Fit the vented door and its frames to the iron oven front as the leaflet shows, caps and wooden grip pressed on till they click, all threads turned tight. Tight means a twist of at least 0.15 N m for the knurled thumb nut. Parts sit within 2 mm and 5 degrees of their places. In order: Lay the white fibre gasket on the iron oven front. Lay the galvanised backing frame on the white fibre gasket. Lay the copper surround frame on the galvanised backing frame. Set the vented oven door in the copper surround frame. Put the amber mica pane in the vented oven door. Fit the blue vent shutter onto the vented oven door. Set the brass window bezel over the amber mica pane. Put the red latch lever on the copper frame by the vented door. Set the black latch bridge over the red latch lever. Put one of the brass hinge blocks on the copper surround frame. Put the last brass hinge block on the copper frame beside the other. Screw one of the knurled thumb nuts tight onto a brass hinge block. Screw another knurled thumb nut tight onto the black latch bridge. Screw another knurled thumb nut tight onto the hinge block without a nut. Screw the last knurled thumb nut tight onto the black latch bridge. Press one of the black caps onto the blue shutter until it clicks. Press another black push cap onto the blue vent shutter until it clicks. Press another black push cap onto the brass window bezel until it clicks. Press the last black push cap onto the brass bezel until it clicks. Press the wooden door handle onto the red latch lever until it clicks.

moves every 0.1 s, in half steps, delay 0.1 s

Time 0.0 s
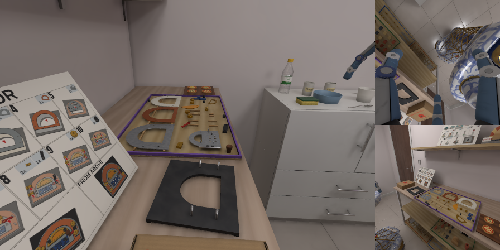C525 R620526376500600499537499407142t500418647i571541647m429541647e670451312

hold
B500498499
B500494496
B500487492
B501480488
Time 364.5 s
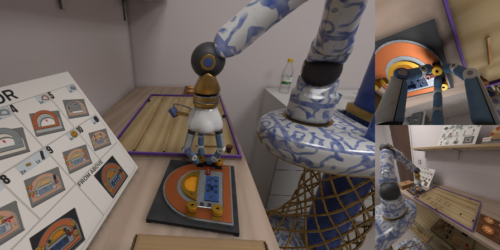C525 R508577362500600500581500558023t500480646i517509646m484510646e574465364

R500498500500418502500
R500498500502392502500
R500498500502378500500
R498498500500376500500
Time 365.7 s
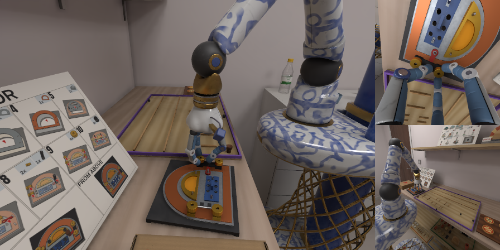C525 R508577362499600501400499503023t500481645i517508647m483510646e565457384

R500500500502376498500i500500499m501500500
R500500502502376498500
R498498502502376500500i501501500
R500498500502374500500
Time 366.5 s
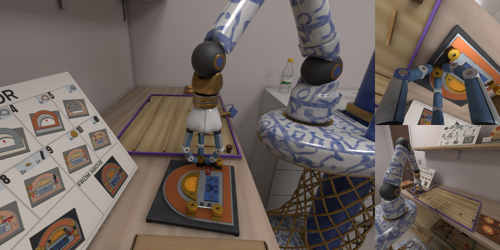C525 R508577362499600501518501402024t500480646i518510646m483510646e558457396

R498500500502376498500m499500500
R498500502504376499500t500499500
R500500502504376499500
R500500500504376499500e485508524
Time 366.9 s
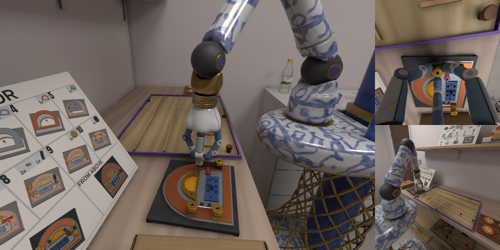C525 R508577362499600500588501453025t500479646i518510647m482511646e554458403

R500500500504376497500
R500500500504378497500t500501500i498499500m501499500
R500500500502398500500t500507500i496498500m505497500
R498500500502424500500t500510500m508495500
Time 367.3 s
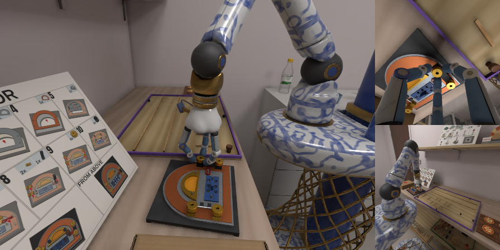C525 R508577362500600500594500534022t500480646i517509647m483510646e551460408

R500500500500458500500t500504500i496498500m503498500
Rt500498500i496498500m499501500
Rt500504498i496498498m504498498
Rt500509496i492495495m510495495
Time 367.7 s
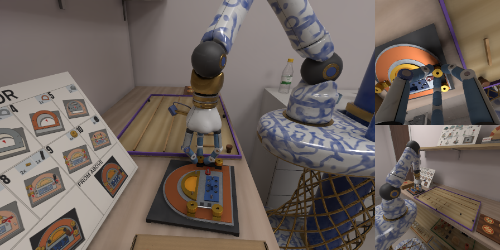C525 R508577362499600500586501551019t500482647i514508647m484509647e550461410

R500500500500504500500t500511496i491495495m512494495
R500500500500522500500
R500500502500548500500
R502500502498582500500i491494495m511494494
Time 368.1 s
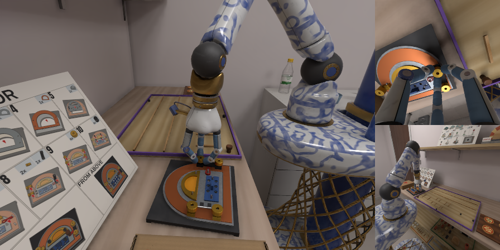C525 R508577362500600500593500536016t500484647i514508646m486508647e550460408

R502500502496608501500t500510495i489493494m512493493
R502500502496622501500t500512495i488493493m513492493
R502500500496624501500t500512494i487493493m514492493
R502498500498624500500
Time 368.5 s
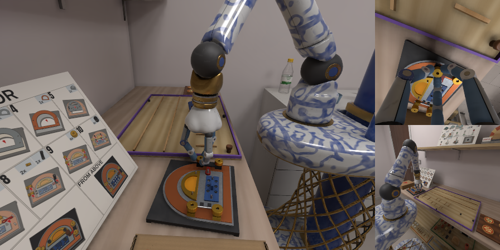C525 R508578362500600500594500466016t500484647i514507646m486508646e553459404

R502498500498624500500e521492463
R502500500498624500500i487494493m514491492
R502498500496624501500
R502498500496624501500
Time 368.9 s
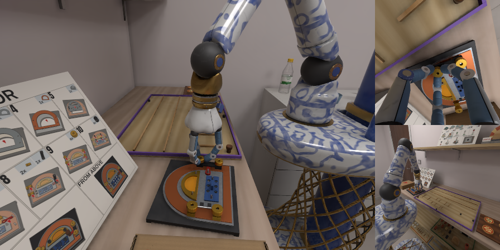C525 R508578362500600500523500403015t500484647i514508646m486508647e557457396

R502498500498626500500
R502498498498624500500
R502498498498624500500
R504498499498624500500
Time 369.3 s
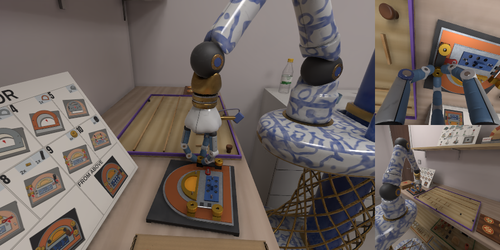C525 R508578362500600500438500422015t500485646i514508646m486508647e561457390

R504500499498624500500e519500465
R502498500498624500500
R502498498498624500500
R502500500498624500500
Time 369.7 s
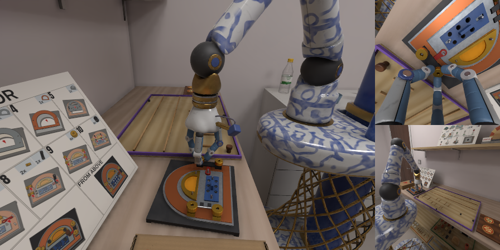C525 R508578362500600500400500499015t500485646i514509646m486508647e564457384

R504500499498624500500
R504500499498624500500
R504500499498624500500
R504500499498626500500
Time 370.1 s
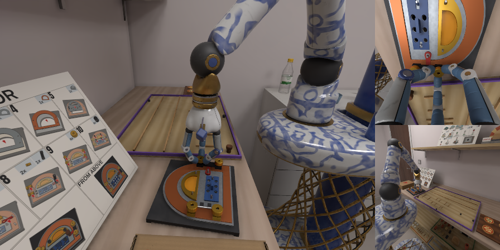C525 R508578362500600500437500577015t500486646i515509646m487509647e567459378

R504500501500624500500e521512461
R504500501500624498500
R504500501500624498500
R504500501500626500500t500510496i484493492m511490493
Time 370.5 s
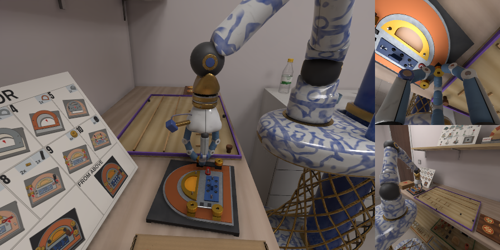C525 R508577362500600500520500598015t500485646i516508647m488508646e571461370

R504500501500624500500t500508497i487495494m508493495
R506502501500602500500t500504498i495498498m503498498
R506502501500574498500t500501499i500501500m500502500
R506502501500542498500t500500499i501502500m499502500
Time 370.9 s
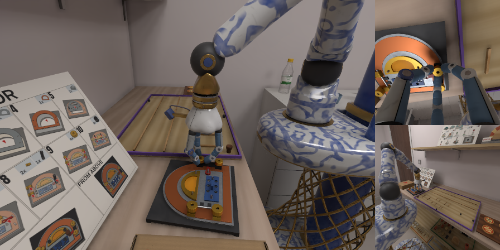C525 R508577362499600500580501559017t500483647i518506647m488507646e574464364

R504502501500516498500t500500499i501503500m498502500
Rt500500499i501502500m497502500
Rt500499499i502502499m496502500
R500500502502496500500i502501500
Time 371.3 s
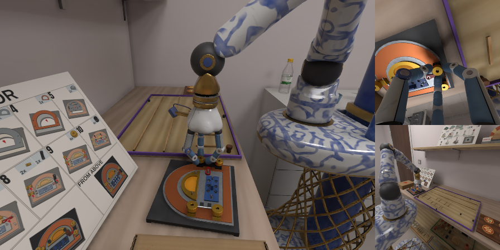C525 R508577362500600500585500553023t500480647i519509647m486510646e574465364

R500500502502478500500i500501500
R500500502500452500500i499500500
R500500502500418500500
R498498502500392500500e490484528
